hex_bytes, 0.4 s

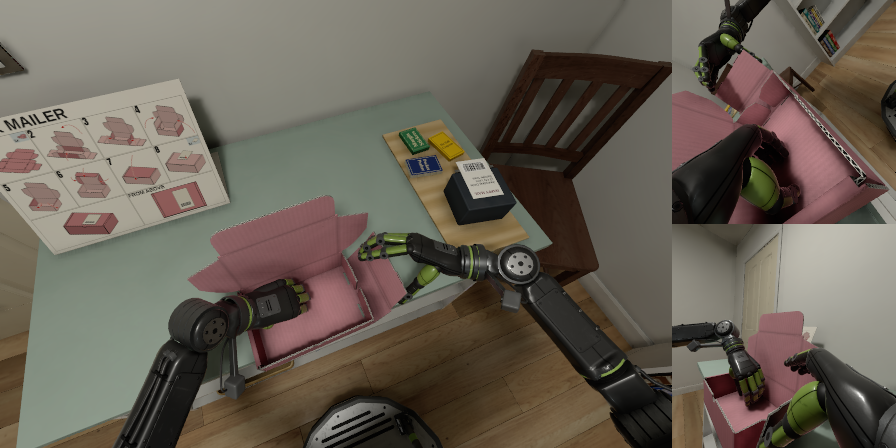R 89 540 192, -76 61 -25, -63 -57 53, 96, tips 14 -14 122, 21 106 124, 4 106 125, -13 107 122, -28 105 102. L -107 653 153, -5 98 20, -94 2 -35, 42, tips 15 -19 124, 20 -74 125, 4 -76 125, -13 -77 122, -28 -78 110. Base. Camera 1471, 0 87 49, 100 0 0

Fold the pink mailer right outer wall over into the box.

9009008FAACB7976BE0008078258048017E68097FF7D78007FF7DA7FF7FF7E380C7FF80A8018008008008EF800800800800800800800800800800800800800800800800800800
